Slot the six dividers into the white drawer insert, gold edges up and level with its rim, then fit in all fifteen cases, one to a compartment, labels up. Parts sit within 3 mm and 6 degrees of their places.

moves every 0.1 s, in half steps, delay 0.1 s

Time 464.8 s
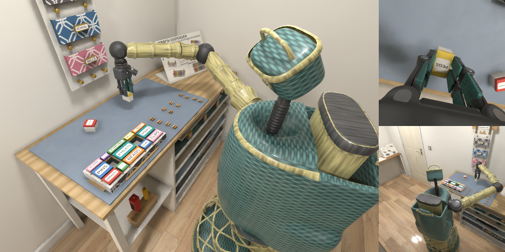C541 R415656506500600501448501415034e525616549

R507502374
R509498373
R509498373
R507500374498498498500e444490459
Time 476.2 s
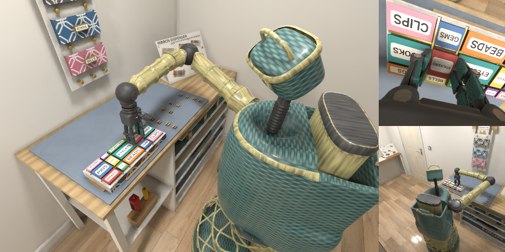C541 R440669429501600500449501414050e502611532

R500506500
hold
hold
hold
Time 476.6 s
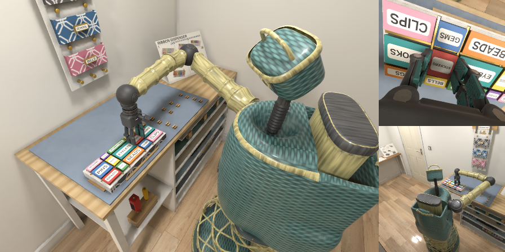C541 R441671429501600500449500414050e502612532

R500498498500500500510
R500498498500500500507
R500496500
R498492500
R486476501
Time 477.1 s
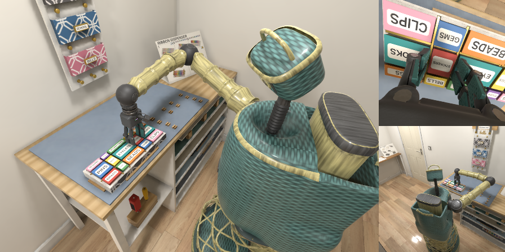C541 R440671429501600500449500414057e502612532

R468456505500500500520
R439434511
R410422518
R392434519e465482461
